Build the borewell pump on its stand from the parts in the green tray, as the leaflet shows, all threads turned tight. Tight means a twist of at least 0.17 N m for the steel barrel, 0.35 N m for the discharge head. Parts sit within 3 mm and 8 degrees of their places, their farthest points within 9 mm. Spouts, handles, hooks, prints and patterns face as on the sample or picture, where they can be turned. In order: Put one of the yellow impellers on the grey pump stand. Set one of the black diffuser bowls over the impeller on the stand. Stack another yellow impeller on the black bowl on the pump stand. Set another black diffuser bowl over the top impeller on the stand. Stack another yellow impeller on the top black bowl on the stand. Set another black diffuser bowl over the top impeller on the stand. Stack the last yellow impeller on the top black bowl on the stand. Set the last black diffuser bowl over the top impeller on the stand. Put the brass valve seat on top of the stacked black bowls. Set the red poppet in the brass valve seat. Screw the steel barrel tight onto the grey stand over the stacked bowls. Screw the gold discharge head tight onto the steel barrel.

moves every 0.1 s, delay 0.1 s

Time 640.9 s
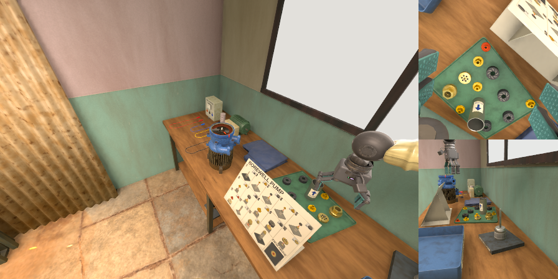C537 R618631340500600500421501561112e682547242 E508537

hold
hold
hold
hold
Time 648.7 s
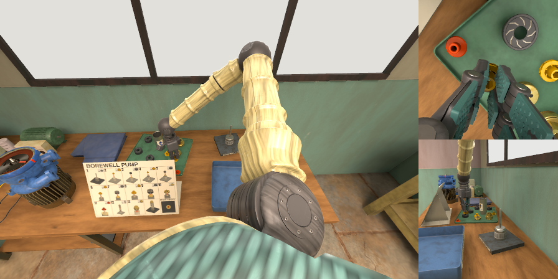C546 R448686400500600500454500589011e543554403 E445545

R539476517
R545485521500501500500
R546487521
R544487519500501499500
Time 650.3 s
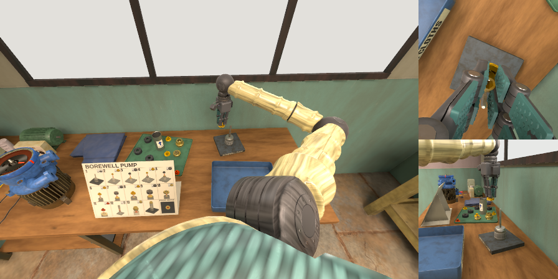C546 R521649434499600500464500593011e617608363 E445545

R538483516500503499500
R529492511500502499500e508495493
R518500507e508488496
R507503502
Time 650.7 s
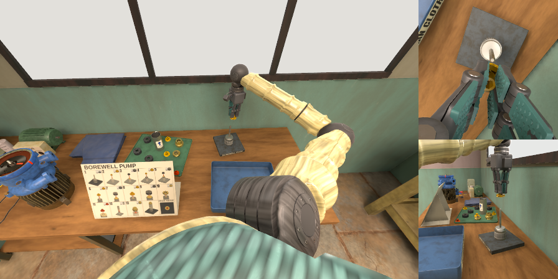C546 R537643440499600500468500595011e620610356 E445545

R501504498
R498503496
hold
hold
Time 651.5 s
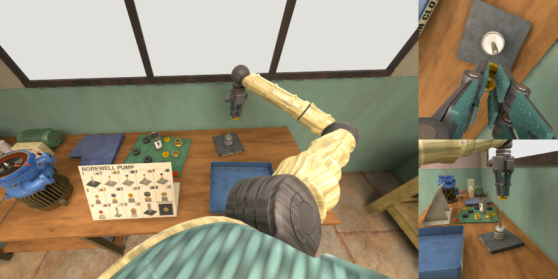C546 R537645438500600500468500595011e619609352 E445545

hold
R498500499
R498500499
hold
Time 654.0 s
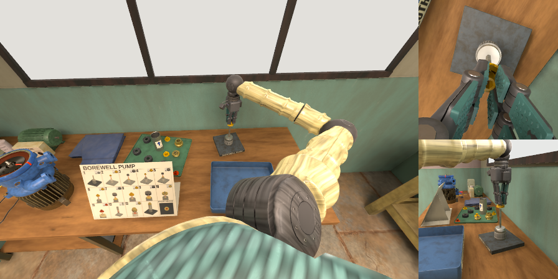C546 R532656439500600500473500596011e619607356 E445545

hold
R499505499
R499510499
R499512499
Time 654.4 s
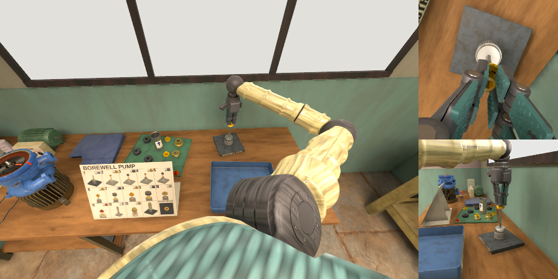C546 R532657439501600500473500596011e619607356 E445545

R500514499
R500522499
R500531499500500501500
R500535499
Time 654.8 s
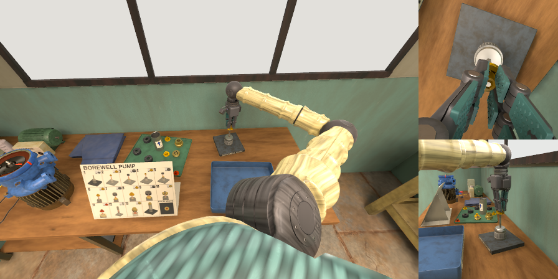C546 R532666439500600500473500596011e620608356 E445545

R500535499
R500528499
R500521499e497503502
R500514499e497503502
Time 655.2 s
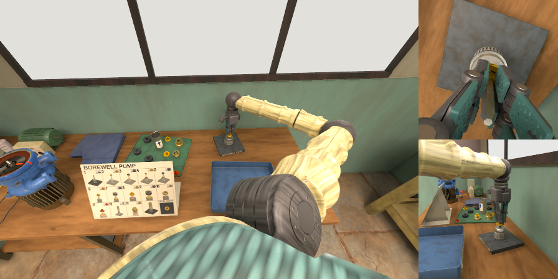C546 R532679440500600500473500596011e620608357 E445545

R500510499e497502502
R500505499
hold
hold
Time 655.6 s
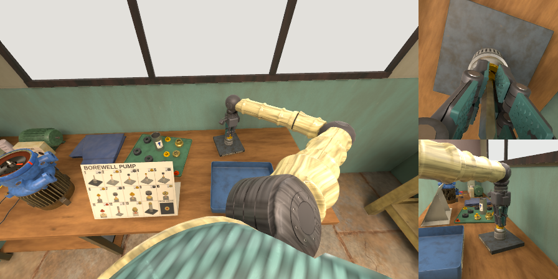C546 R532683440500600500473500596011e619609357 E445545

R500500499
hold
hold
hold
R500500500500500500516
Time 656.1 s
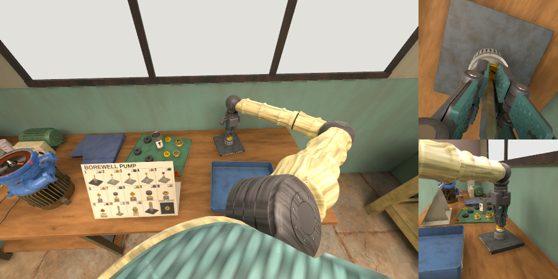C546 R533683440500600500473500596011e620609357 E445545

hold
hold
hold
R499496498
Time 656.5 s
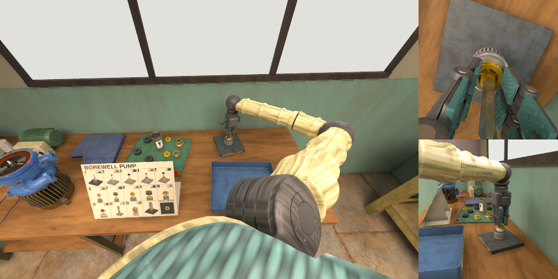C546 R533683441500600500473500596027e620609357 E445545

R499485498
R498471498
R498458498
R496450497500499499537
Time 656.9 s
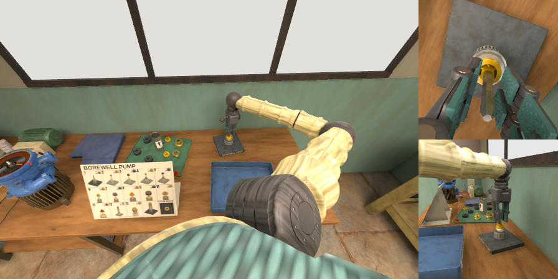C546 R532676440499600500474500596027e619609356 E445545

R492447495
R482457491
R465481484
R452500479
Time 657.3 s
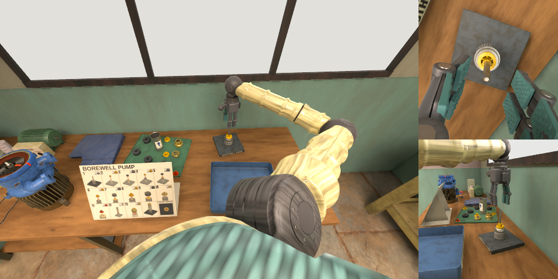C546 R528656437500600500473500596065e618606356 E445545

R448509478
R449511478
R450512478
R450512478
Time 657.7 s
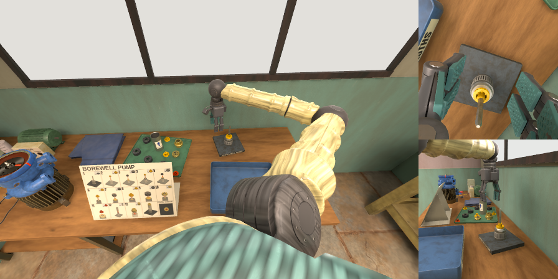C546 R507658428501600500473500596064e610597366 E445545

R450513479
R450513480
R450513480
R450513480
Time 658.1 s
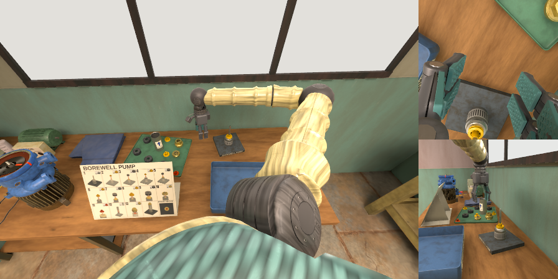C546 R486663419501600500472500596064e596582381 E445545

R451513481
R451512481499501501500
R451512481
R451512482
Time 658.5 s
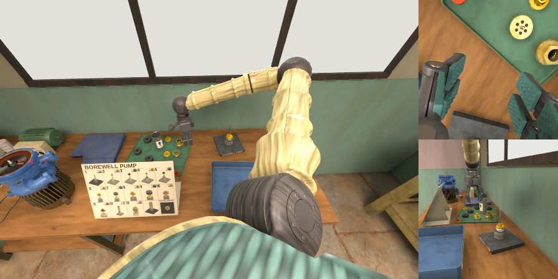C546 R465668412501600500473500596064e573563395 E445545

R452511483500500501500
R452511484
R453512484
R458514484
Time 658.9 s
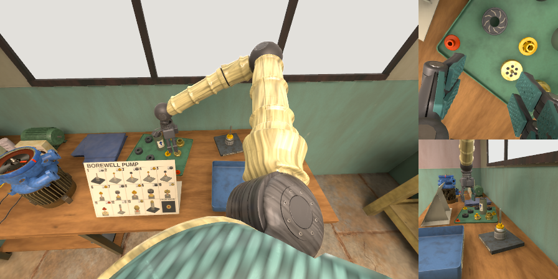C545 R444672406501600500473500596064e548554403 E445545

R470521487
R483528492
R494534498
R499534500
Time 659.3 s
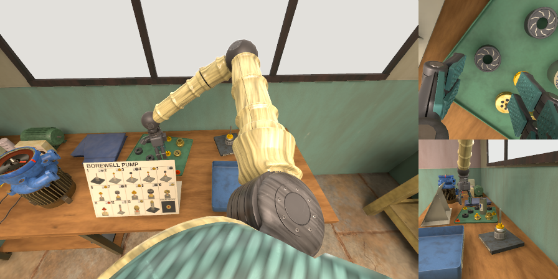C545 R431681400501600500473500596064e529554405 E445545

R500530500
R500520499
R500509500
R500501500
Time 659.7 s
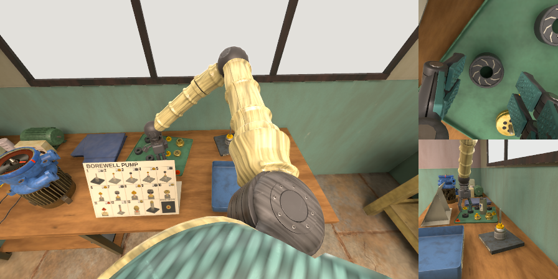C546 R431694399501600500473501596064e523560405 E445545

hold
hold
hold
hold
R501499500
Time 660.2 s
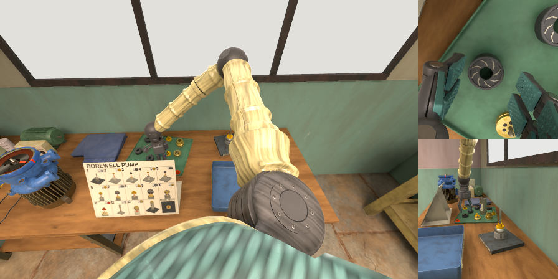C546 R430695400500600500473500596064e522560405 E445545

hold
hold
hold
R500510498500500500497
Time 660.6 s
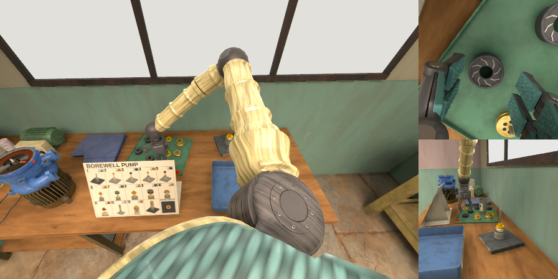C546 R431695400500600500473500596064e523560405 E445545

R500520496
R500520497
R499512499
R500505499
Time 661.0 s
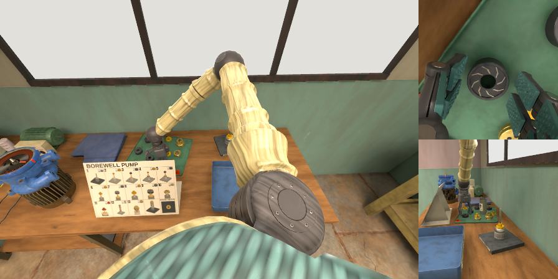C546 R431702399500600499473501596061e520563405 E445545

hold
hold
R500500500501500500483
hold
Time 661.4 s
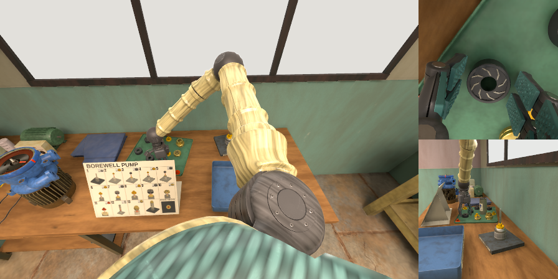C546 R431703399500600500473500596061e519563405 E445545

R499499499500500500500
hold
hold
hold
R500488500
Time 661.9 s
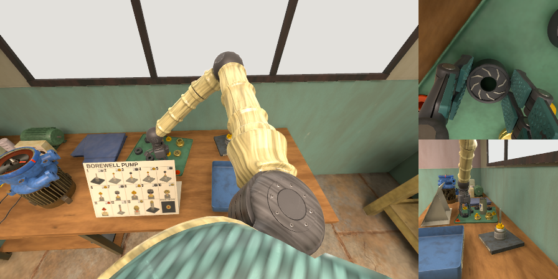C546 R430703399500600500473500596048e519563405 E445545

R501475500
R504462501
R510456503e533485499
R523461509e544490498
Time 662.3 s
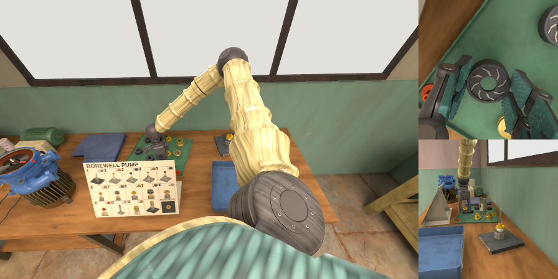C546 R431693399500600500473500596048e524558405 E445545

R536470515
R544477517
R546480518
R545482518500501499500
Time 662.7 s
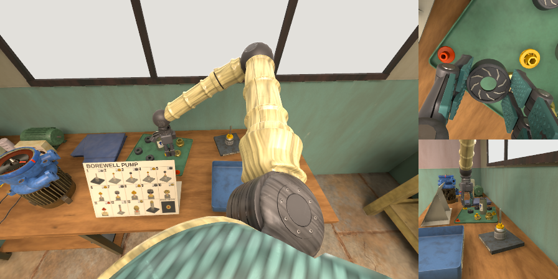C546 R445678405499600500473500596048e547556403 E445545

R545483518
R546483519
R547484519500501500500
R547485519
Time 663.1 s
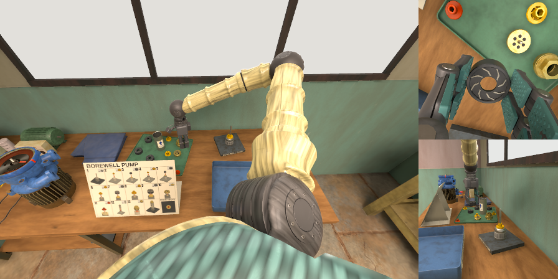C546 R466670414500600500474500596048e574563397 E445545

R546485518500501499500
R546485518
R547485519
R546485519500501499500e535540471
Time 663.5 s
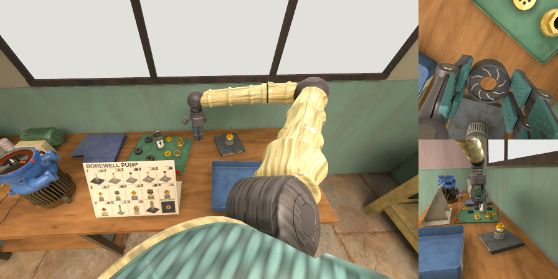C546 R486663422499600500475500597048e599582385 E445545

R546485519
R547485519501501498500
R547485519
R547484518500501499500
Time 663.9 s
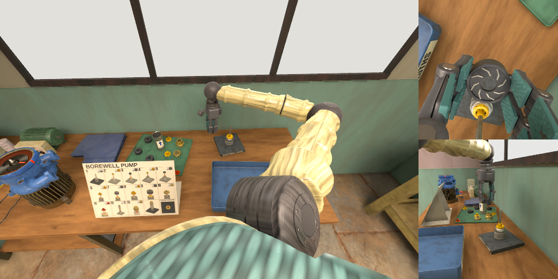C546 R506657431499600500477500597048e612599372 E445545

R545485518500501499500
R543488517
R539493515501501498500
R526504509
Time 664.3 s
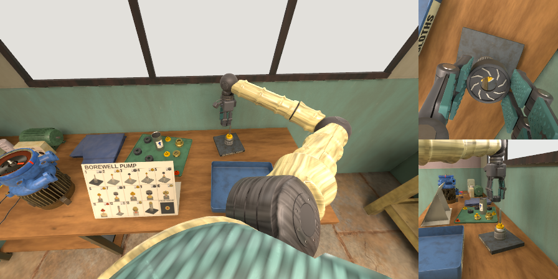C546 R526651438499600500478500597048e618607361 E445545

R512513503
R504513499
R499508497
R498503496
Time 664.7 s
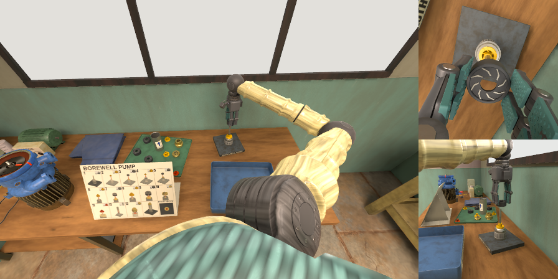C546 R533656439500600500479500598048e619609355 E445545

R498501497
hold
R498499497500500500500
hold
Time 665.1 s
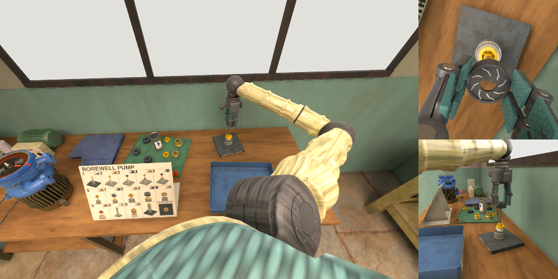C546 R531657438500600500479500598048e618610354 E445545

hold
hold
hold
R498501499
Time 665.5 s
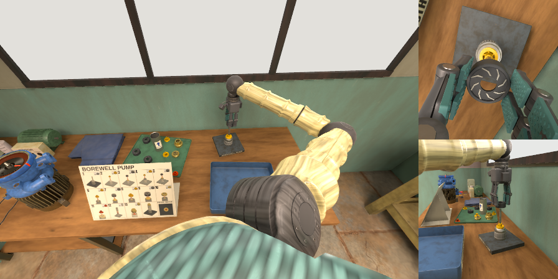C546 R531657437500600500479500598048e618610354 E445545

hold
hold
hold
R499505500
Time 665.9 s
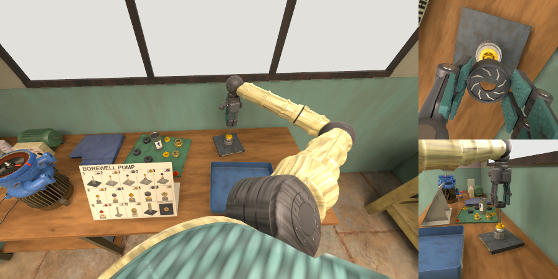C546 R531657438500600500479500598048e618610354 E445545

R498509500
R499510499
R500511499
R500517499
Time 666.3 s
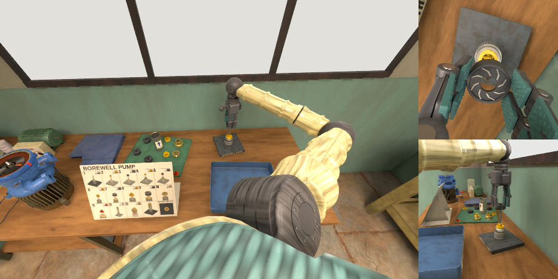C546 R532660438500600500479500598048e619610355 E445545

R500522500
R500527500e498506500
R500530499
R500530499
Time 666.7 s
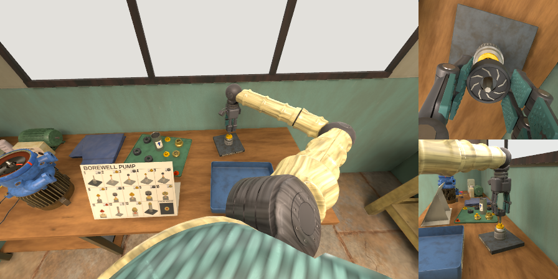C546 R532669439500600500479500598048e619611356 E445545

R500527499
R499521499
R499514499
R499509499
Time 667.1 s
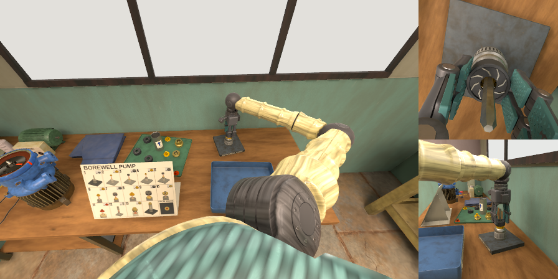C546 R532681439500600500479500598048e619611356 E445545

R500506499
R500504499
R499502498
hold
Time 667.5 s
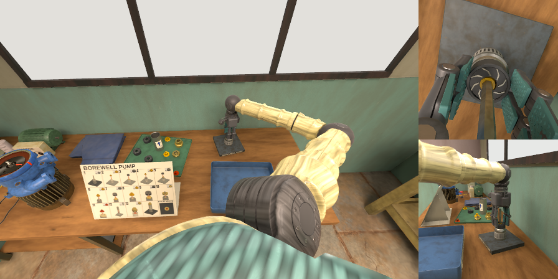C546 R532683439500600500479500598048e618611356 E445545

hold
R500502499500500500513
hold
hold
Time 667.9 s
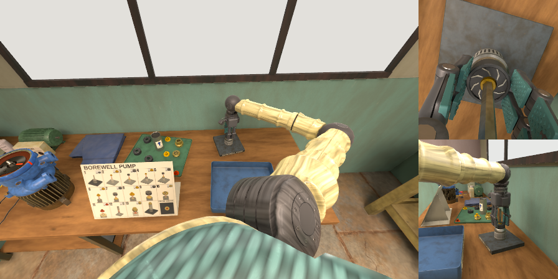C546 R532684440500600500479500598053e619611357 E445545

hold
R500498499
R500489499
R499477499
